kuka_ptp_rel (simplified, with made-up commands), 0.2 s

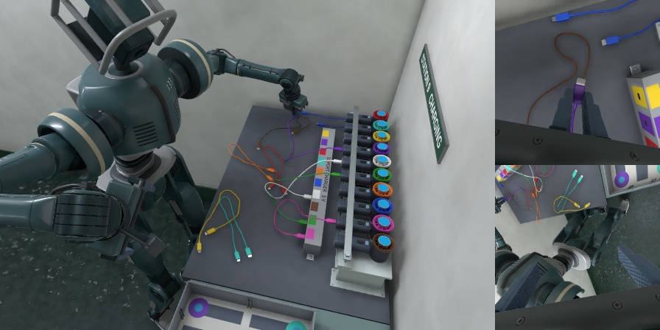R joints -26 117 41 91 -28 104 -166, 356 -313 469, -28 52 -81, 14 -81 -57, 110. L joints -40 57 38 105 46 -83 72, 271 611 97, 8 31 -95, 98 -22 1, 14. Torso joints 464. Base. Camera 753 -563 1012, -38 61 -69, 85 52 -1

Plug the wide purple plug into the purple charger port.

R: PTP_REL {A1 -0.03, A2 0.08, A3 0.03, A4 -0.06, A5 0.04, A6 0.01, A7 0.01}
L: PTP_REL {A1 -0.56, A2 4.36, A3 -0.11, A4 2.80, A5 4.95, A6 3.54, A7 -12.91}
L: GRIP(0.0)
